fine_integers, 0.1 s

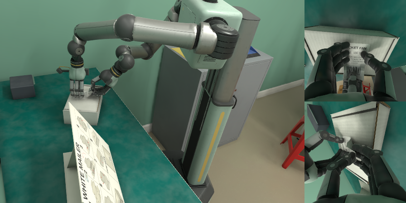R 542 -26 913, 65 -7 -76, -75 6 -65, 0, tips 0 -8 145, 23 2 145, 0 7 148, -23 0 145. L 619 -34 901, -1 2 -100, -10 -99 -2, 28, tips 0 23 145, 23 -22 146, 0 -22 146, -23 -21 147. Base. Camera 498 1056 1622, -19 -80 -57, -98 15 12
54248,-2551,91292,-17391,18977,-7160,0,0,-785,14513,2303,155,14484,0,662,14841,-2303,-26,14484,61934,-3400,90125,-31198,1575,95,2784,0,2309,14481,2303,-2206,14648,0,-2244,14627,-2303,-2133,14666,0,0,0

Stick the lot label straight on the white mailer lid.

54233,-2515,91342,-17395,18977,-7159,0,0,-856,14478,2303,305,14484,0,707,14804,-2303,124,14484,61920,-3352,89515,-31172,1584,66,2886,0,2369,14509,2303,-2225,14663,0,-2155,14584,-2303,-2343,14789,-1,7,4
